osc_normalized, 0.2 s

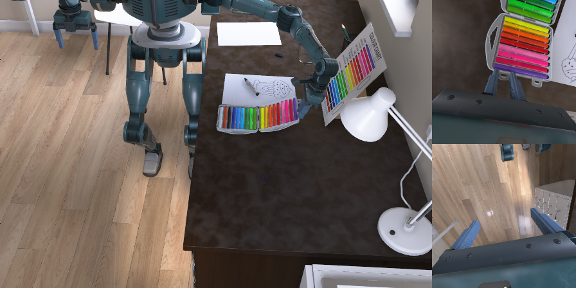R 400 -221 1064, -1 -1 -100, 0 100 -1, 110. L 445 565 840, -1 -29 -96, -100 1 0, 23. Base. Camera 1757 321 1937, -72 -4 -70, -6 100 1

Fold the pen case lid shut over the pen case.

[0.000, 0.000, 0.000, 0.000, 0.000, 0.000, -1.00, 0.006, -0.132, 0.209, 0.082, 0.004, 0.000, 0.63, 0.000, 0.000, 0.000]
